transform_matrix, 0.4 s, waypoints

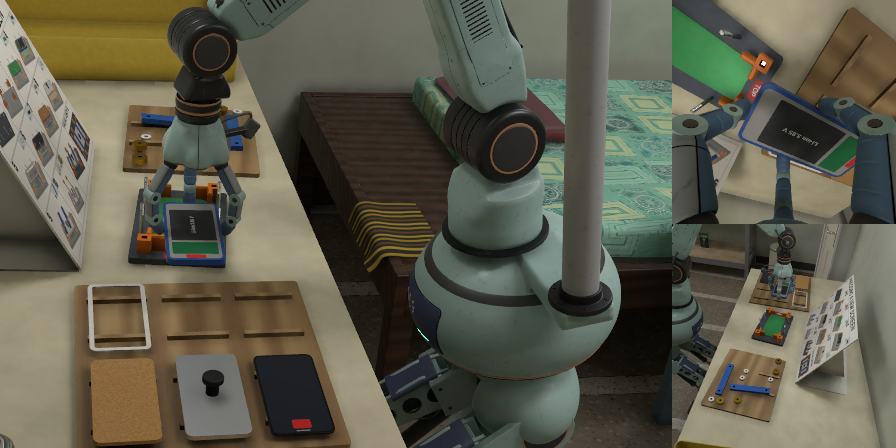R 418 74 105, 1 0 -100, 5 100 0, 82, tips 0 -48 146, 44 24 146, -44 24 146. Base. Camera 607 1414 837, -25 -85 -47, -97 23 11
matrix: -0.998 0.054 0.008 0.418 0.054 0.999 -0.001 0.074 -0.008 -0.001 -1.000 0.105; gripper: 0.082; thumb: 0.000 -0.048 0.146; index: 0.044 0.024 0.146; middle: -0.044 0.024 0.146
base: 0.000 0.000 0.000

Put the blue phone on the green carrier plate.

matrix: -0.991 0.135 0.007 0.409 0.135 0.991 0.000 -0.088 -0.007 0.001 -1.000 0.104; gripper: 0.067; thumb: 0.000 -0.041 0.146; index: 0.032 0.019 0.145; middle: -0.032 0.019 0.145
